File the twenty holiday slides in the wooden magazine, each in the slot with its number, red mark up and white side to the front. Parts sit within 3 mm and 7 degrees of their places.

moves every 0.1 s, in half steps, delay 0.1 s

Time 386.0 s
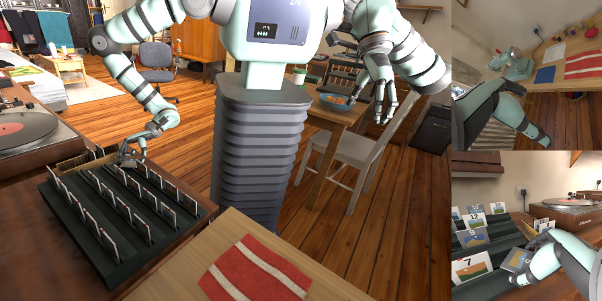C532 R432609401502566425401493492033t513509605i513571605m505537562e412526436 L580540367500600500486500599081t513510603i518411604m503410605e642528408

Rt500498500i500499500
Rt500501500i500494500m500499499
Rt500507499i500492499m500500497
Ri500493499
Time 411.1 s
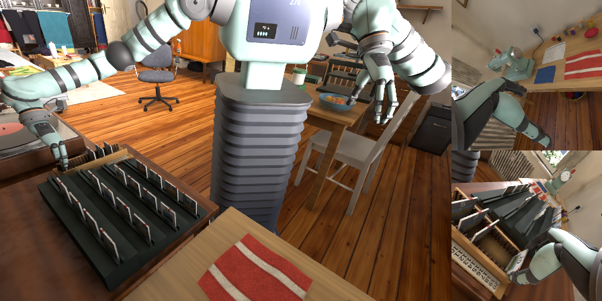C532 R389601384499600501577502437031t513509605i513567605m505538553e418538447 L580540367500600500486500599081t513510603i518411604m503410605e642528408

R501498503t501507500i500494500
Rt500502500i500498500
Rt500499500i500501500
R502494501t500498500i500501500
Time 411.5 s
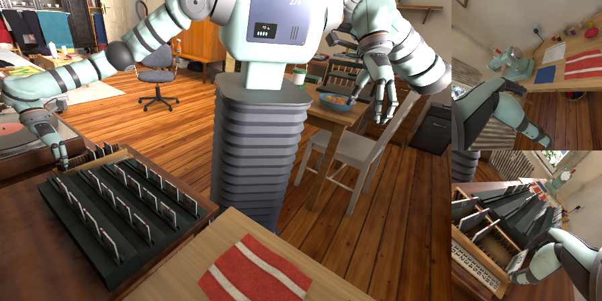C532 R389601385498600501577502437032t513508605i513568605m505538553e418538447 L580540367500600500486500599081t513510603i518411604m503410605e642528408

R502488501t500498500i500502500
R501482503t500498500i500502500
R501474503t500495500i500506500m500500501
R506468501t500497500m500499505
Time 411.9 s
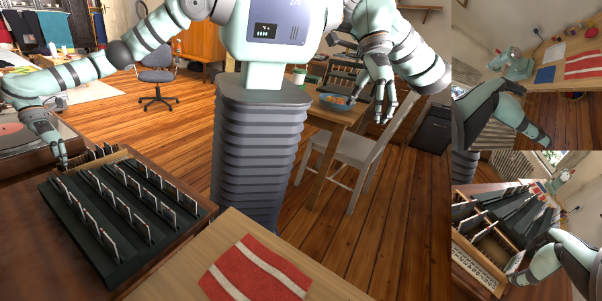C532 R389599385498600501577502437035t513506605i513570605m505538553e418537447 L580540367500600500486500599081t513510603i518411604m503410605e642528408

R529474503498500499500m500500505
R554482506m500500505
R575486506m500500505
R589488505e522516550
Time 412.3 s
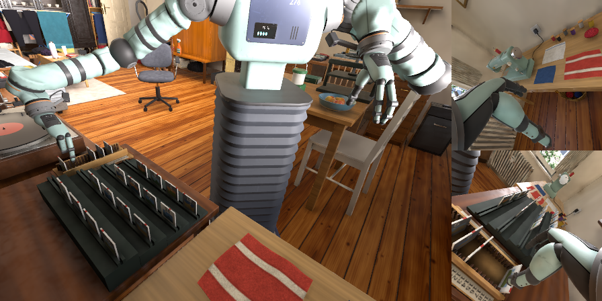C532 R399594385498600500577502437040t513503605i513575605m505537559e419537457 L580540367500600500486500599081t513510603i518411604m503410605e642528408

R596490505m500499503e525518544
R598494506499500497500m500500502e524516539
R598498506e524518535
R595500506e525520528
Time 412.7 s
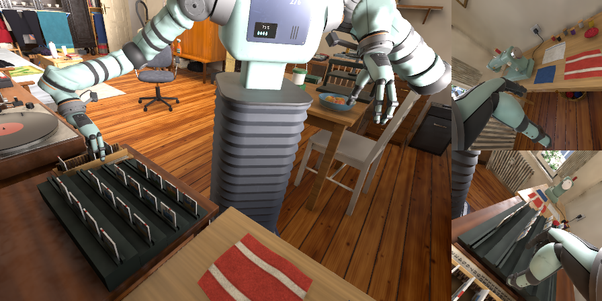C532 R418593386498600500577501437040t513503605i513575605m505537562e423540465 L580540367500600500486500599081t513510603i518411604m503410605e642528408

R594506505e528520523
R592510504e529522517
R578508505e528522511
R560508504
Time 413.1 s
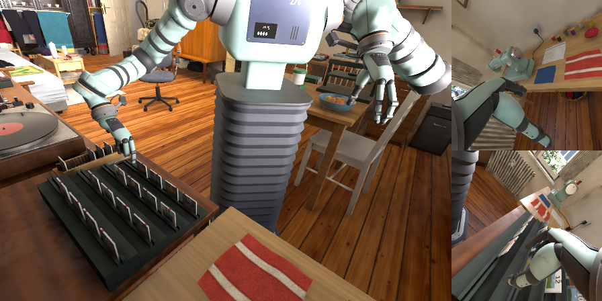C532 R438595387499600500577501437040t513503605i513575605m505537562e429544470 L580540367500600500486500599081t513510603i518411604m503410605e642528408

R540504502499498497500
R524502502
R511500502
hold
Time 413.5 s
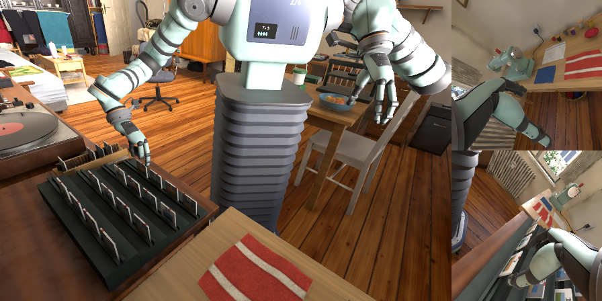C532 R446597387500600500578500437040t513503605i513575605m505537562e432547471 L580540367500600500486500599081t513510603i518411604m503410605e642528408

hold
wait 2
R501508503t500504500i500495500
R502520504t500510500
R502518504
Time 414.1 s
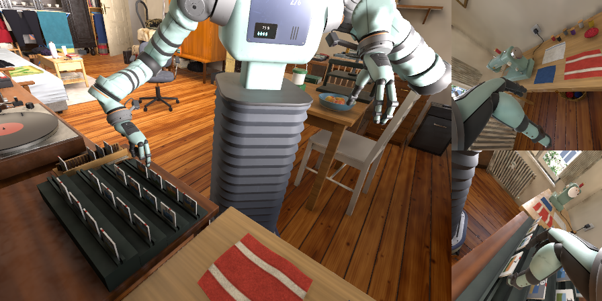C532 R446599387500600500578500437037t513505605i513572605m505537562e433548471 L580540367500600500486500599081t513510603i518411604m503410605e642528408

R499512502t500503500i500495500
Rt500497500i500499500
Rt500501500i500495500m500500499
R501498503t500507499i501492499m500500497
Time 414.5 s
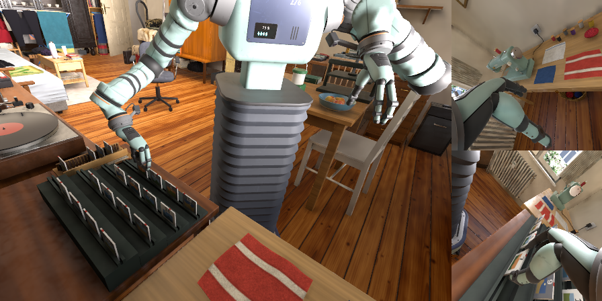C532 R446601387500600500578500437032t513509605i513570605m505537562e434549471 L580540367500600500486500599081t513510603i518411604m503410605e642528408

hold
Rt500509499i501491499m500500497
R502494501m500500497
R502488501
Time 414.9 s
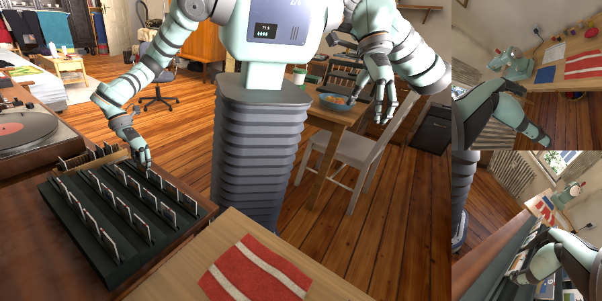C532 R446601387500600500578500437030t513510604i513568605m505537559e434549471 L580540367500600500486500599081t513510603i518411604m503410605e642528408

R502482501m500500497
R501470503
R498462503
R481468512501500503500m500500498e486482508
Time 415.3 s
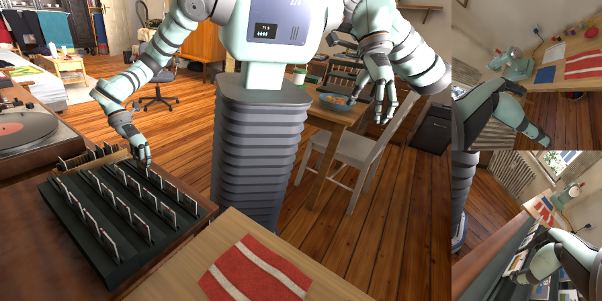C532 R446598387500600500578500437030t513510604i513568605m505537556e433547472 L580540367500600500486500599081t513510603i518411604m503410605e642528408

R459476523504500505500e485478514
R443478532504500505500
R431478539505500507500m500501498
R426476540507500508500
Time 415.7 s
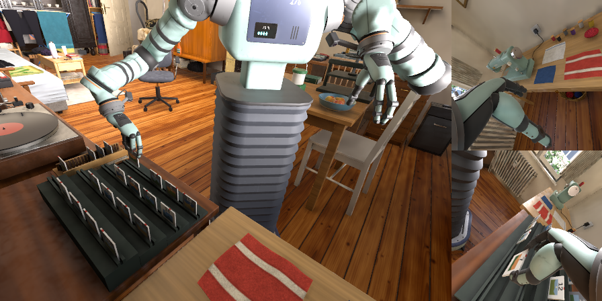C532 R435592393496600502578504437030t513510604i513568605m505537554e427539476 L580540367500600500486500599081t513510603i518411604m503410605e642528408

R426476540507500508500
R429480540505502507500
R432484537505502507500e489476512
R442486533506500506500e491480508
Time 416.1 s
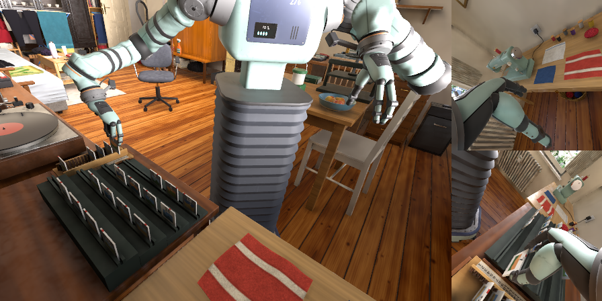C532 R421588400491599506577511437030t513510604i513568605m505538553e424533479 L580540367500600500486500599081t513510603i518411604m503410605e642528408

R453488526506500506500e491482504
R468492519
R482494511501500503500
R493496505501500503500
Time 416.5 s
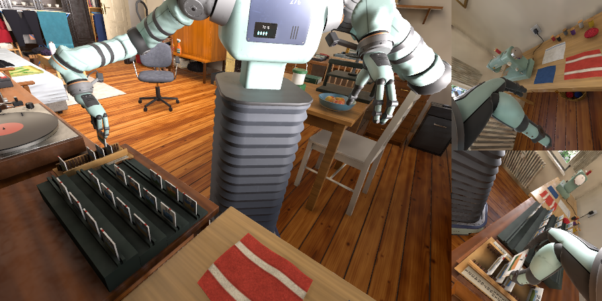C532 R410586406488599510576515437030t513510604i513568605m505538553e422529481 L580540367500600500486500599081t513510603i518411604m503410605e642528408

hold
R503496502t501509500
hold
hold
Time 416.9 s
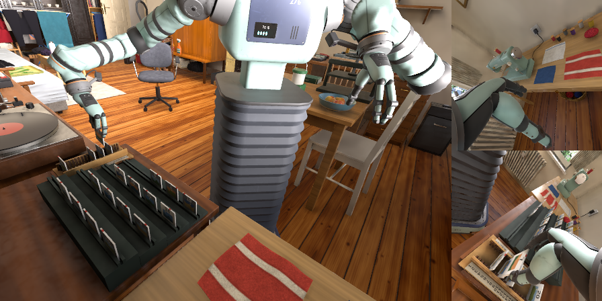C532 R408586407487599510576516437030t513510604i513568605m505538553e422529481 L580540367500600500486500599081t513510603i518411604m503410605e642528408

R501516503499500502500
R501534503
R502532501
R502522501
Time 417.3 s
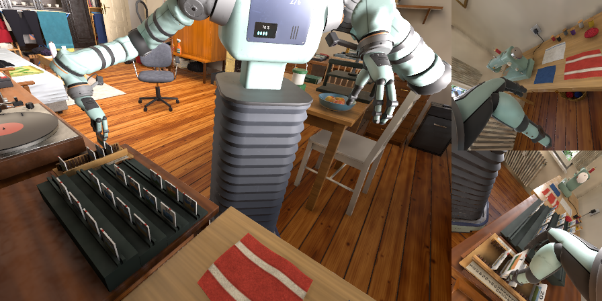C532 R408590407487599510576517437030t513510605i513568605m505538553e423531480 L580540367500600500486500599081t513510603i518411604m503410605e642528408

R503514502
R504508500
R503504499
R503502499
